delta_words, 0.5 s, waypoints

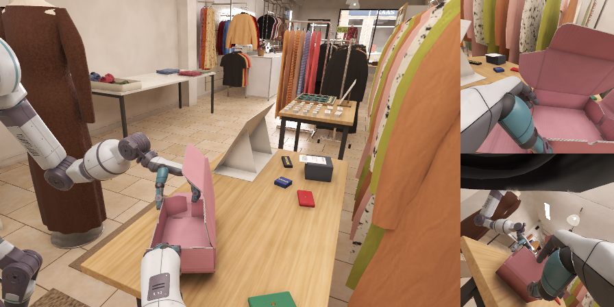R -102 457 452, 8 66 75, -20 -73 66, 32, tips 22 21 154, 22 94 155, 9 54 93. L -148 507 809, 26 72 -64, -95 9 -29, 91, tips 21 5 153, 30 -106 155, 6 -107 154. Base. Camera 581, 1 38 92, 100 -4 0

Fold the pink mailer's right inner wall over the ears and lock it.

R left 5 down 21 away 63 tipaway 4 ccw 1 tipleft 1 close 1t500500500i500499500m500500500 L down 1 tipaway 0 open 2t500502500i500492500m500490500 B500500500
